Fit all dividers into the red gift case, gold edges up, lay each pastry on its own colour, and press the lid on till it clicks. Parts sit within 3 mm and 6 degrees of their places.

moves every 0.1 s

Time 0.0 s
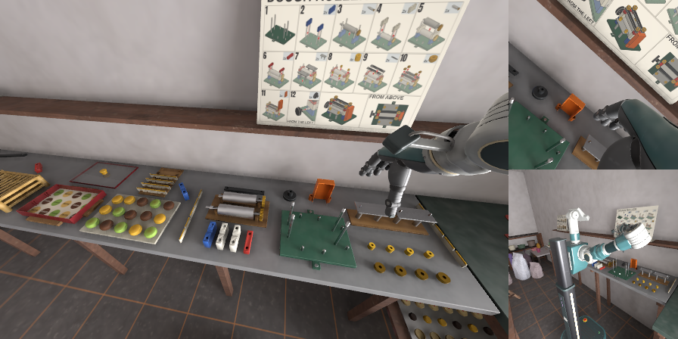C540 R569564316500600501509499600096t515488623i521606624m504606625r487607622l472604602e618515225 E505540

R499499499
E510500
E535500
R498500499 E568500
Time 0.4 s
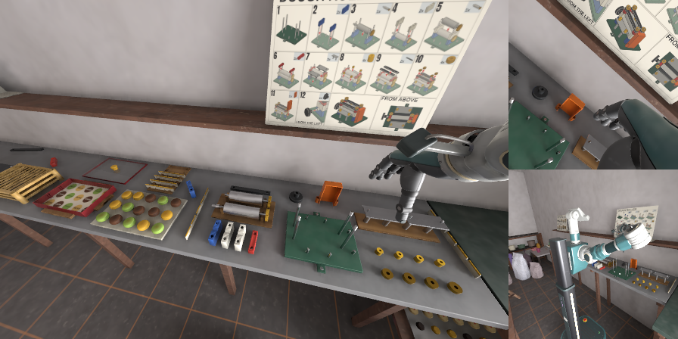C540 R576564310500600501517499599096t515488623i521606624m504606625r487607622l472604602e617515216 E509540

E594501
E603501
E592501
E563500
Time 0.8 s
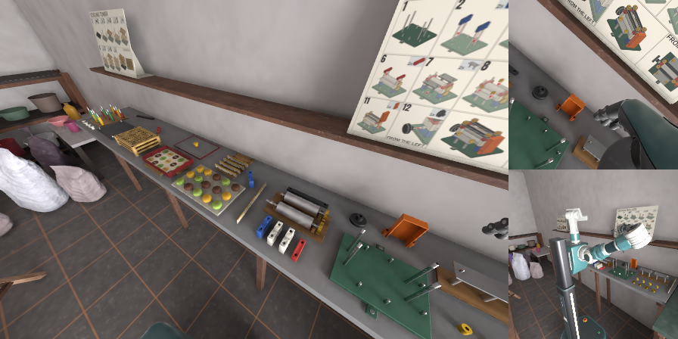C540 R602564274500600501555499584096t515488623i521606624m504606625r487607622l472604602e602515171 E533540

hold
hold
hold
hold
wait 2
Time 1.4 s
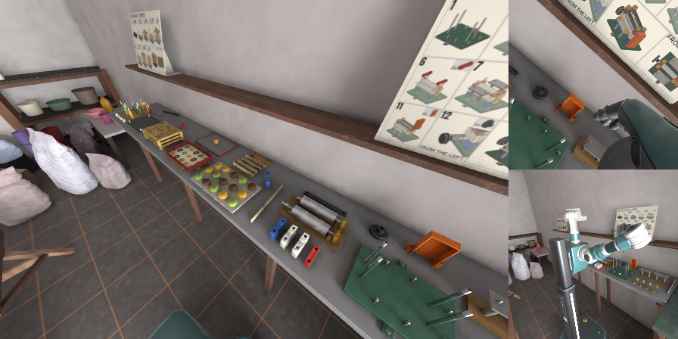C540 R605564266500600501561499579096t515488623i521606624m504606625r487607622l472604602e597515164 E537540

E499500
E487500
E463500
E430500
E397500
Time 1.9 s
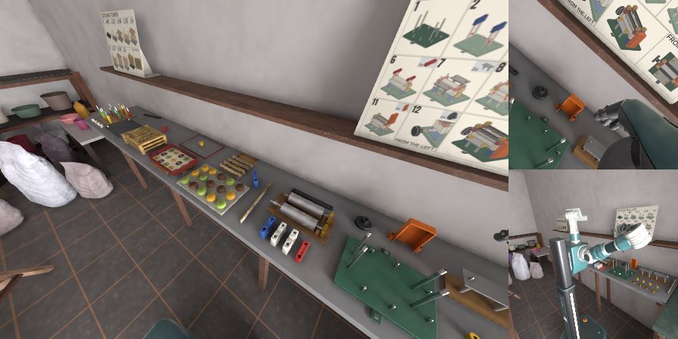C540 R599564279500600501550499587096t515488623i521606624m504606625r487607622l472604602e605515176 E530540

E372500
E358500
E358500
E370500
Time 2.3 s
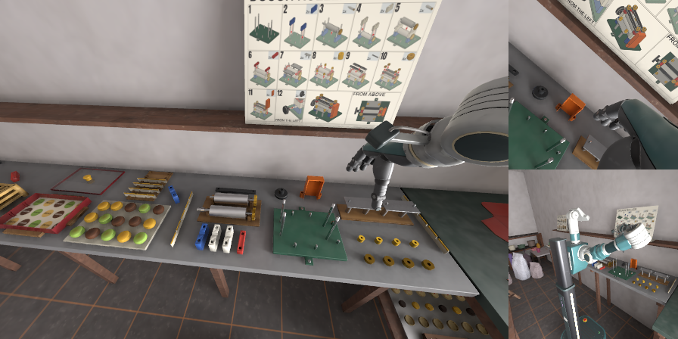C540 R557564324500600501495499600096t515488623i521606624m504606625r487607622l472604602e617515241 E497540

E394500
E428500
hold
hold
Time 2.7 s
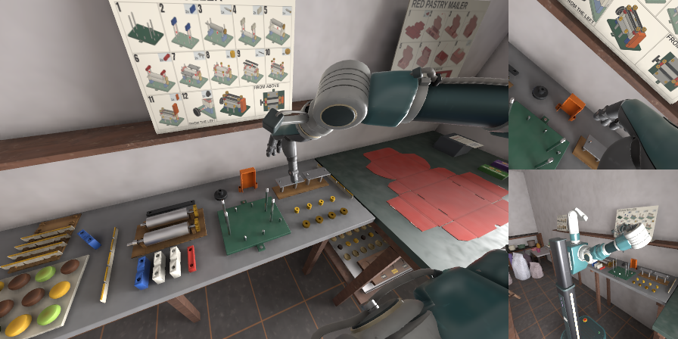C540 R518564338500600500459499591096t515488623i521606624m504606625r487607622l472604602e605515282 E475540

hold
hold
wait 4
Ri501500500r500492501l500499501
Ri502500500m501500500r500462496l502480507
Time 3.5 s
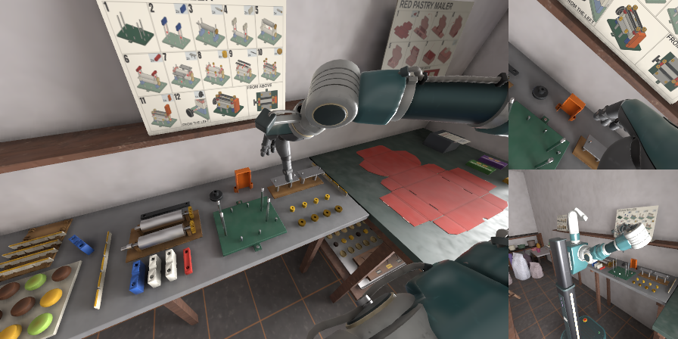C540 R516564338500600500457499590096t515488623i521606624m504606625r487605622l472604602e604515284 E474540

Rm502500500r502437471l505448498
Rm502500500r502445450l507437472
Ri501500500r502471451l505457452
Rr501494471l503484462
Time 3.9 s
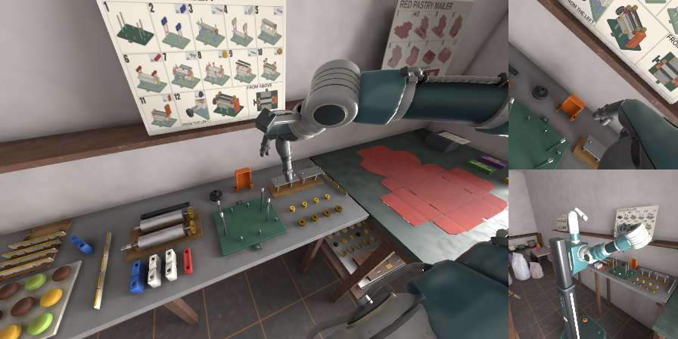C540 R516564338500600500457499590096t515488623i523606624m506606625r489540577l479539580e604515284 E474540

Rl500501482
Rr501501497l500501495
R499498499t500505501i500492501m500494500r500501498l500501496
R499496499t500511501i500486501m500489500
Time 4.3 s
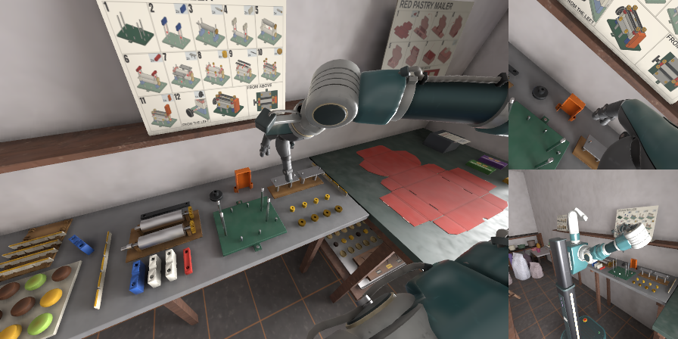C540 R516564338500600500457499590096t515489623i524604625m506605625r490540567l478539561e604514284 E474540

Rt500511501i500486501m500488500
R500498498t500513500i500489500m500488500
Rt500512500i500489500m500488500
Rt500513500i500489500m500488500
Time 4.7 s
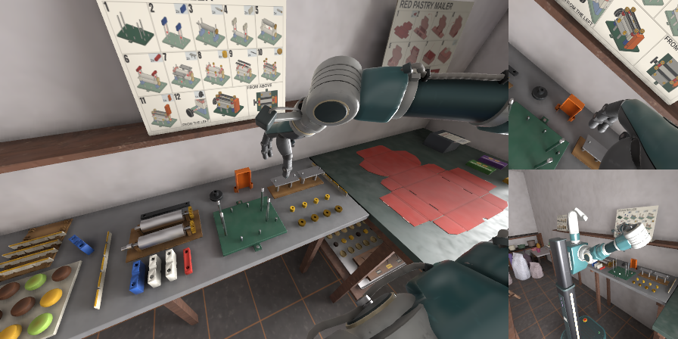C540 R517563338500600500457499590069t515504624i524587626m506590625r490540566l478539559e604514284 E474540

Rt500513500i500489500m500488500
Rt500512500i500488500m500488500
Rt500510500i500488500m500488500
R498499498t500509500i500487500m500488500
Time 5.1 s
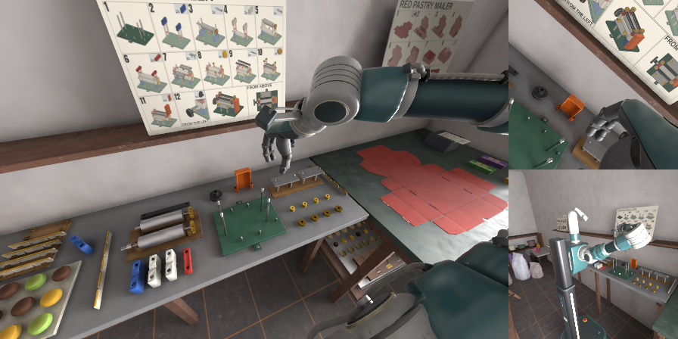C540 R517563338500600500457499590040t515519624i524572626m506575625r490540566l478539559e604514284 E474540

Rt500509500i500489500m500488500
Rt500510500i500494500m500493500
R499499498t500509500i500496500m500495500
Rt500503499i500496499m500497499
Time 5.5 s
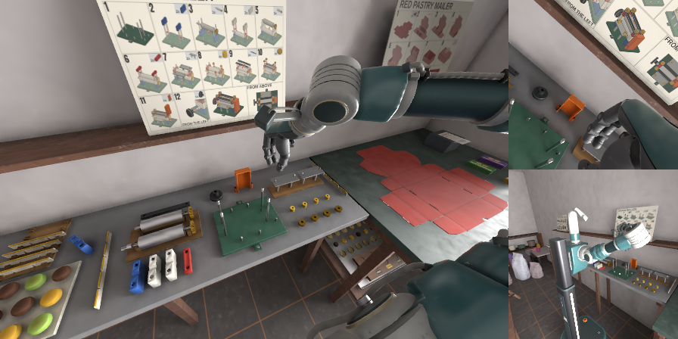C540 R516563338500600500457499590019t515529624i524562626m506564625r490540566l478539559e604514284 E474540

Rt501511496i499492497m500492497r500500498l501500498
Rt500501500i500500499m500499500r500500501l501500500
Rt500508498i499498499m500497499r500500499l500500499 B501494500
Rt501512497i499496499m500496498r500500497l500500498 B503485500
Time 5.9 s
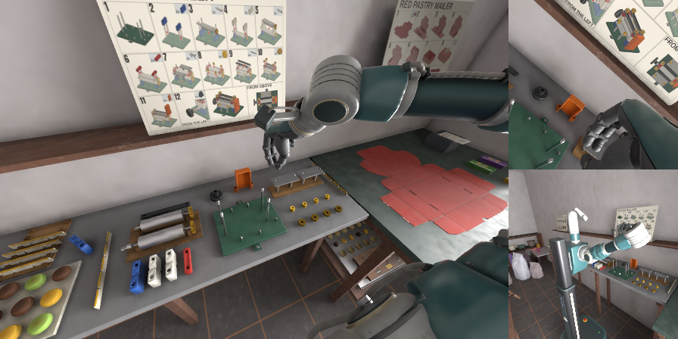C540 R516562338500600501457499590009t515535623i523558624m506560624r490540565l479539559e605514284 E474540

Rt500497501i500503501m500501501r500500501l500500501 B504474500
Rt500501500i500501500m500499500r500500501l501500500 B506465500
Rt499491503i501506502m500504502l500500502 B507459500
Rr500500501 B507458500
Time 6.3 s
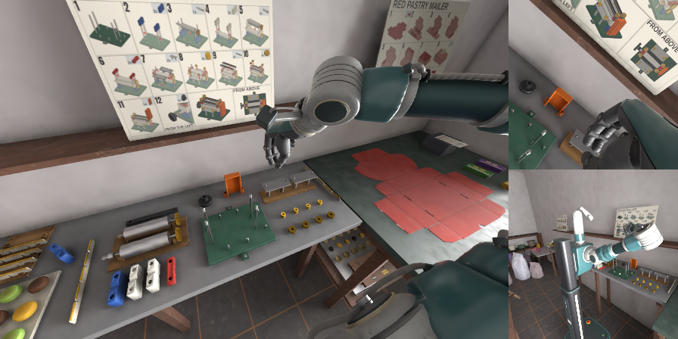C540 R517563338500600500457499590006t516538623i523558624m506558624r490540565l479539559e605515284 E474540

Ri501502501 B506460500
B506465499
B505472499
B503481500
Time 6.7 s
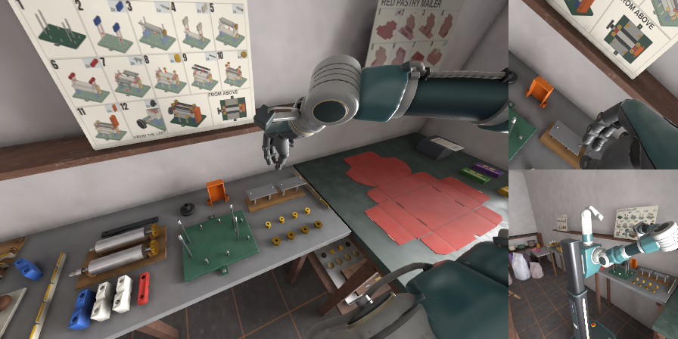C540 R516563338499600500457499590012t515533624i524561625m506561625r490540566l478539560e603513284 E474540

B501491501
hold
hold
hold
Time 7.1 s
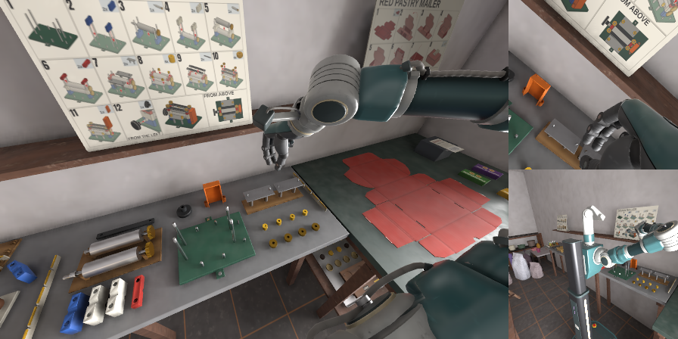C540 R516562337500600501457499590013t515533624i524561625m506561625r490540566l478539560e604513284 E474540

hold
hold
hold
hold
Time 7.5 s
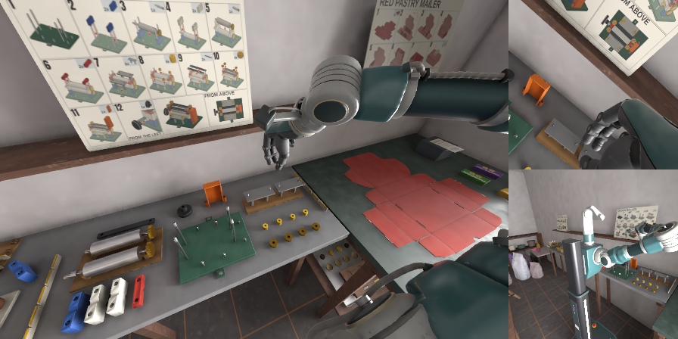C540 R516563338500600500457499590013t515533624i524561625m506561625r490540566l478539560e604514284 E474540

hold
E506501
E527504
E558510
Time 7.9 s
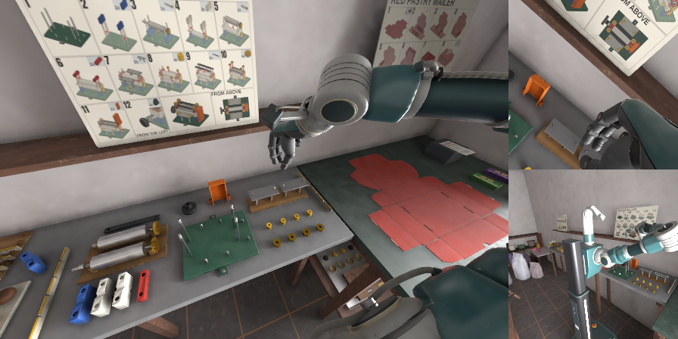C540 R522562337500600500462499593013t515533624i524561625m506561625r490540566l478539560e607514278 E478541

E588515
E605518
E603517
E581513
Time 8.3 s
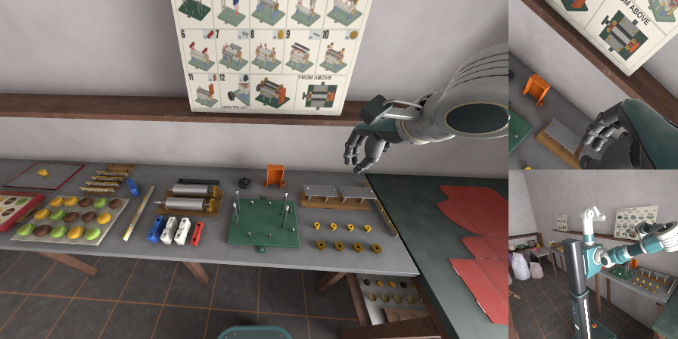C544 R565561320500600501504499600013t515533624i524561625m506561625r490540566l478539560e617512232 E502545

hold
hold
hold
hold
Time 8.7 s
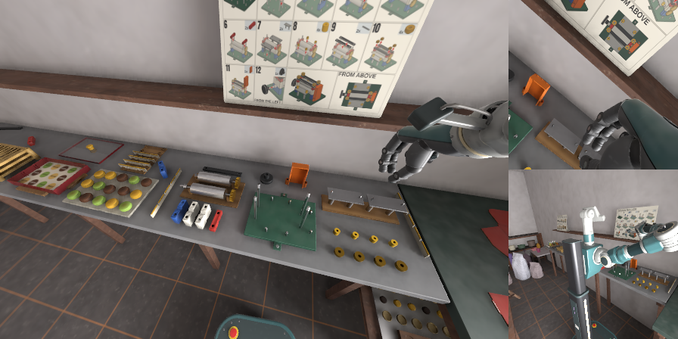C545 R574561313500600501515499599013t515533624i524561625m506561625r490540566l478539560e617512219 E509546

hold
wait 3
R501500499
R506500499499500500500
R512500499498500500500e503507495
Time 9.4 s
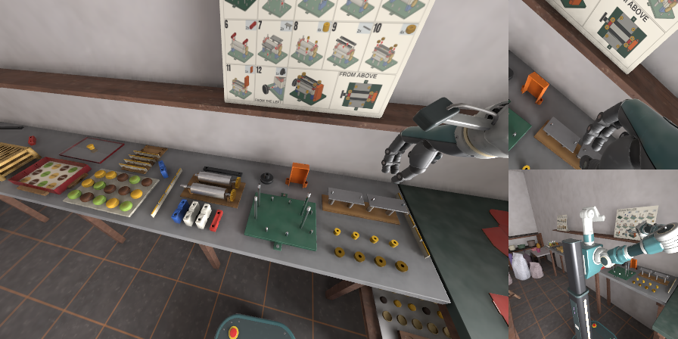C545 R577561312500600499515501599013t515533624i524561625m506561625r490540566l478539560e617513218 E509546

R517501499497499499500e503508494
R522503497496498499500e505512493
R527504496495497500500e506515491
R531506495494497501500e506516491
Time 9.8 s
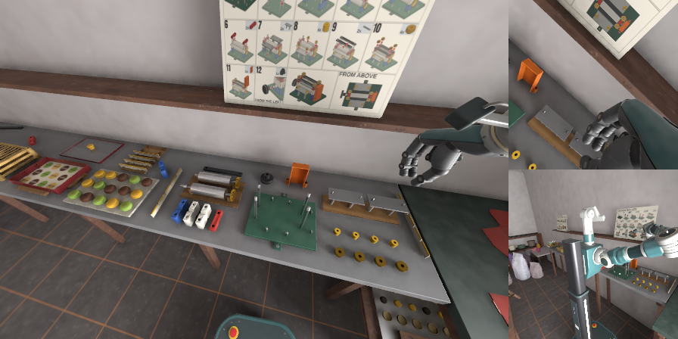C545 R588562311500600493512507599013t515533624i524561625m506561625r490540566l478539560e619517215 E509546

R533509493493495502500e507519492
R535513492493493502500e507521492
R536516491493492503500e507523493
R536519489493490504500e507525494
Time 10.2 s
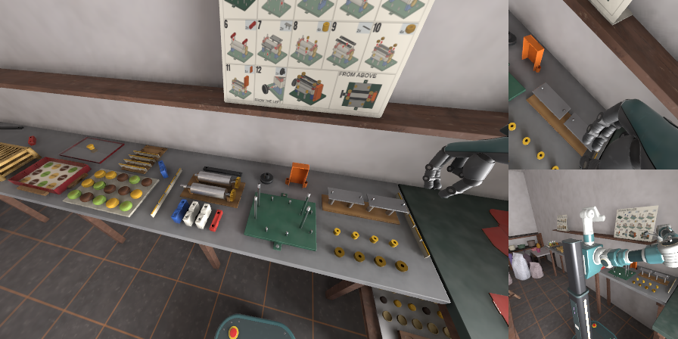C545 R604568307496598483501518598013t515533624i524561625m506561625r490540566l478539560e621526212 E509546

R534523488494487505500e507526496
R531527488495484507500e506526497
R528530489496482508500e506527502
R525532490498481508500e506528506
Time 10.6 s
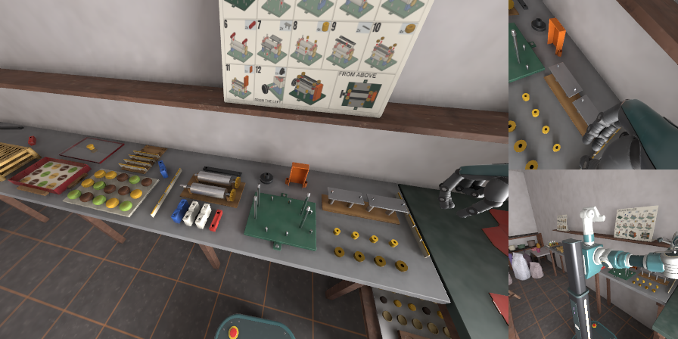C545 R617581302490596475475522594013t515533624i524561625m506561625r490540566l478539560e624537211 E509546

R521533491500479508500e505526507
R517534493502478509500e505525510
R514534495503477509500e504524514
R510533497505477509500
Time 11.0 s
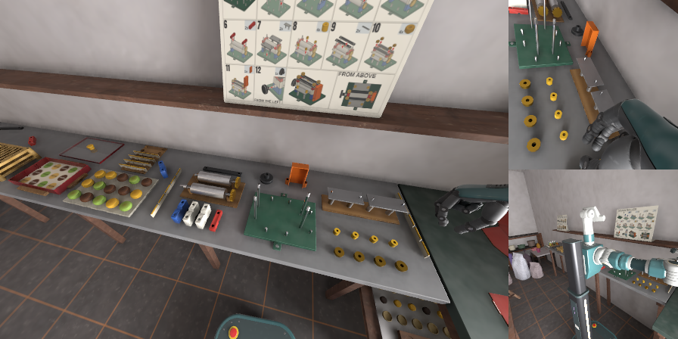C545 R625596300486596474443513581013t515533624i524561625m506561625r490540566l478539560e626548216 E509546

R507533499507477509500
R506530501509478508500
R505526503510479507500
R503523504511480506500e500515519
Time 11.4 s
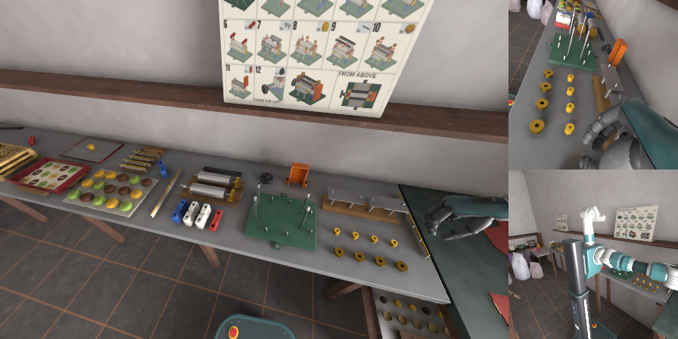C545 R627609301481597482419495559013t515533624i524561625m506561625r490540566l478539560e627557223 E509546

R502519506512482505500e500505520
R503514507512484504500e500499519
R502513506511485503500e500502521
R502510506510487502500e499504518
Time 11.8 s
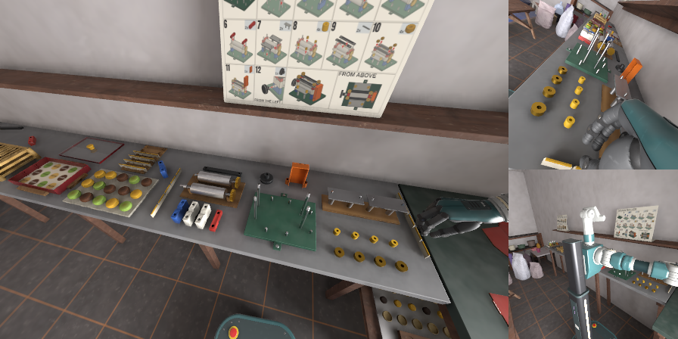C546 R629615305478597494409482536013t515533624i524561625m506561625r490540566l478539560e626558231 E509546

R502508505509489502500e498504515
R502505504508491502500e498502513
R501503504507493501500e499501512
R501502503505495500500e499501510
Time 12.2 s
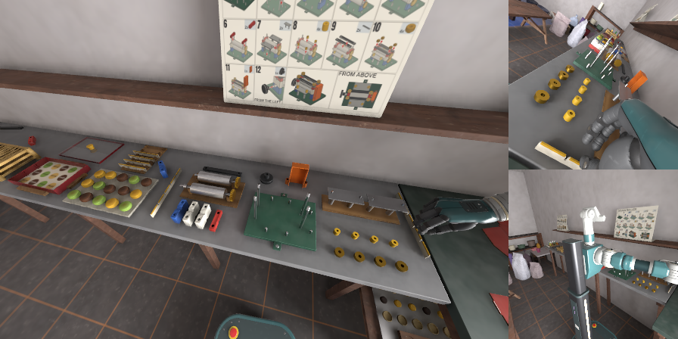C546 R630618308477597503405477522013t515533624i524561625m506561625r490540566l478539560e626559236 E509546

R500501502504496500500
hold
R499499499
hold
R499499499
hold
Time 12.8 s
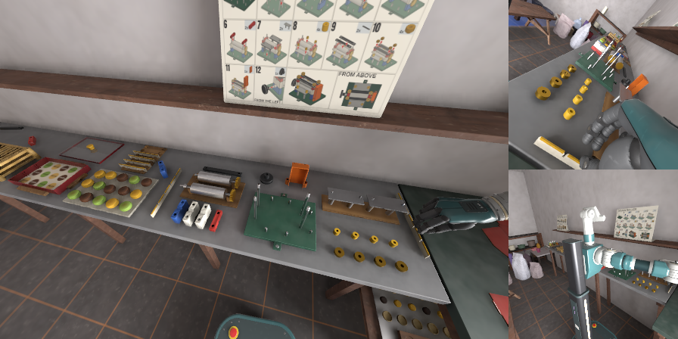C546 R630618308476597505405476519013t515533624i524561625m506561625r490540566l478539560e626559238 E509546

R499502499
R501509500
R501514500500499500500
R500515500
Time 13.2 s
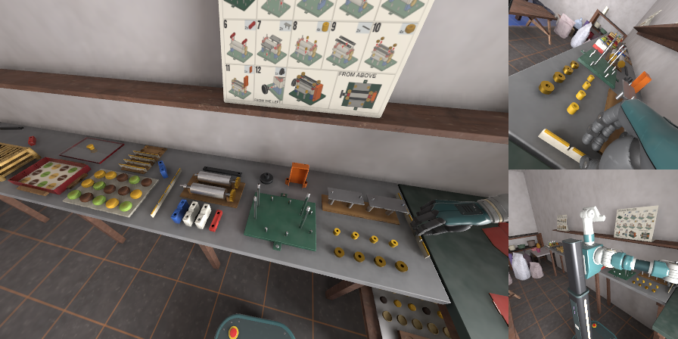C546 R631623308476597504405476518013t515533624i524561625m506561625r490540566l478539560e625561239 E509546

R499512499
R499505499500500499500
hold
hold
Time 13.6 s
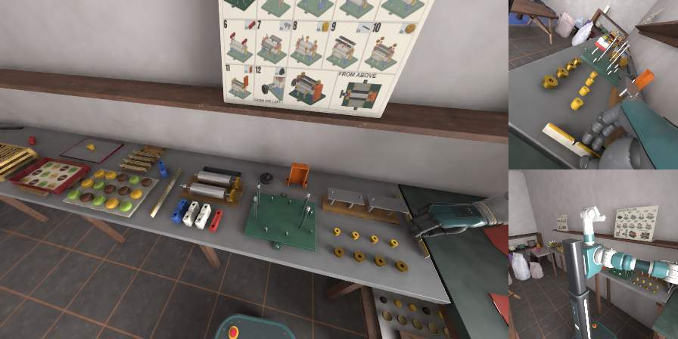C546 R631625309477597504405477518013t515533624i524561625m506561625r490540566l478539560e625562240 E509546

hold
Rt500504500i500495500m500496500
Rt500505500
Ri500495500m500496500
Rt500504500i500494500m500496500
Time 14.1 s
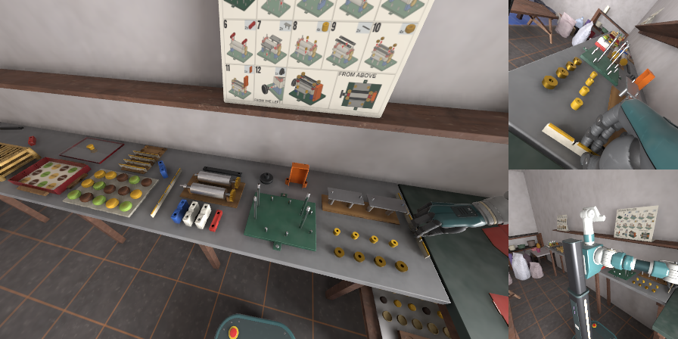C546 R631625309477597504405477518004t515538624i524556626m506557625r490540566l478539560e625562240 E509546

Rt500504500i500495500m500496500
Rt500504500i500495500m500496500
Rt500501500i499498499m501500500
Rt500505498i499496498m500499499r500500499l501500499
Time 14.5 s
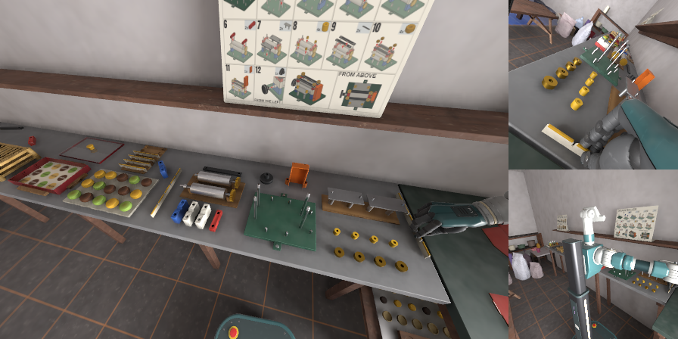C546 R631625309477597504405476518000t515538625i524552626m506554625r490540566l478539560e625562240 E509546

Rt501509496i498494497m500497498r500500497l501500497
Rt501514495i499496498m499496498
R499496499t502513495r500500497
R500487498i500499499r500500497l501500498
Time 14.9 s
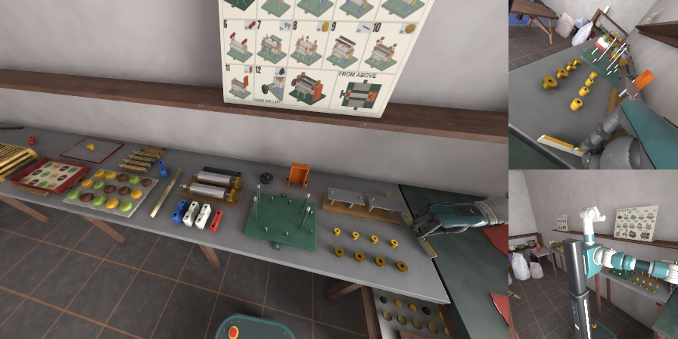C546 R631624308477597504405477518000t514539624i523549625m506554625r490540563l479539557e625562240 E509546

R500478496m500496498l501500498
R500470493t503512496r500500497l500500498
R499464492r500500497l500500498
R498460492
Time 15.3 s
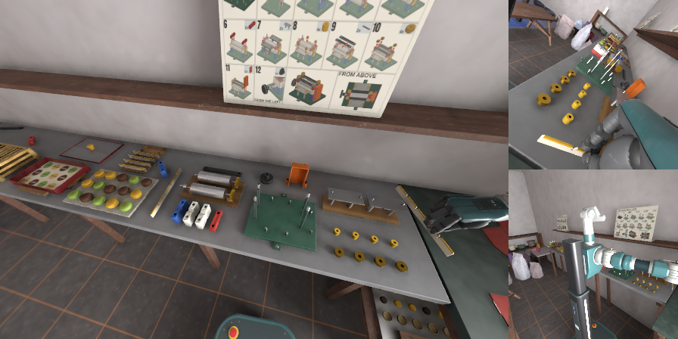C545 R632610306477597504404477518000t514539624i524549625m506553625r490540559l479540554e626558235 E509546

R497457493i499499499r500501497l500501498
R496456493
R496456493
R496456494i500499499r500501499l500501499
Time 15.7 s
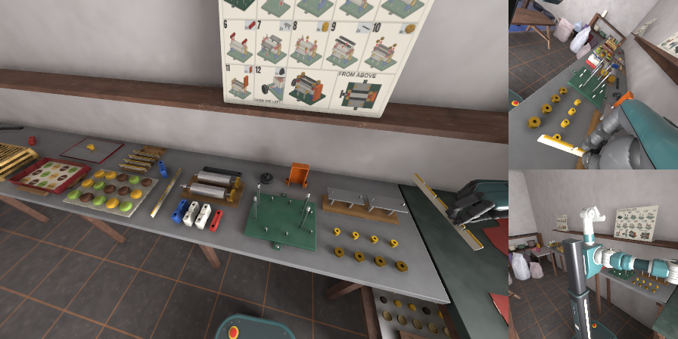C545 R631592303477597504404477518000t514539624i523549625m506553625r490541557l478541552e627554231 E509546

R496459494
R496466495
R496476496r499501499l500501499
R497488498
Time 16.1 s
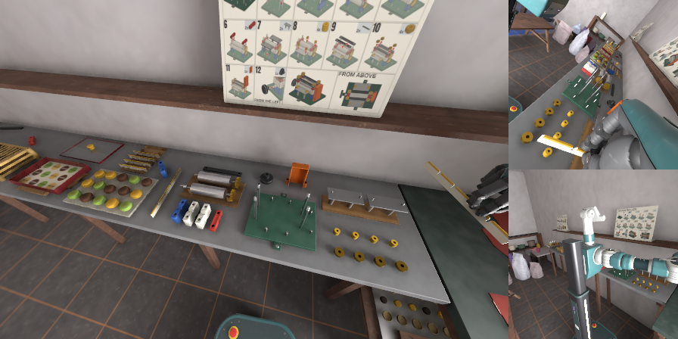C545 R630579301477597504404476518000t514539624i523549625m506553625r490542556l478542551e627552229 E509546

hold
hold
hold
B500501500
B500504500
